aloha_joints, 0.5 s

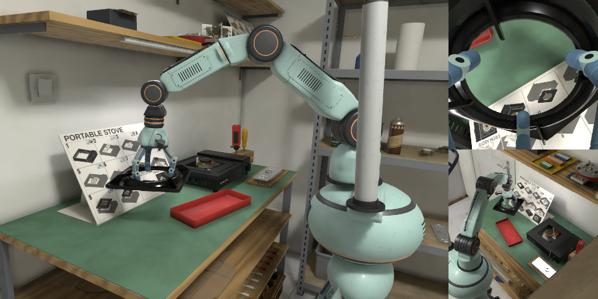R joints -30 43 75 -4 56 6, 538 305 153, 5 2 -100, 90 43 5, 100, tips 0 -58 146, 50 29 148, -50 29 148. Torso joints 314. Base. Camera -97 1010 443, 46 -86 -22, -88 -48 4
[-0.519, 0.743, 1.300, -0.065, 0.974, 0.111, 0.71, 0.000, -0.058, 0.146, 0.050, 0.029, 0.148, -0.050, 0.029, 0.148, 0.314, 0.000, 0.000, 0.000]

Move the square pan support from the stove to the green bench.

[-0.519, 0.741, 1.302, -0.064, 0.975, 0.110, 1.00, 0.000, -0.091, 0.138, 0.092, 0.055, 0.128, -0.093, 0.053, 0.129, 0.314, 0.000, 0.018, 0.000]
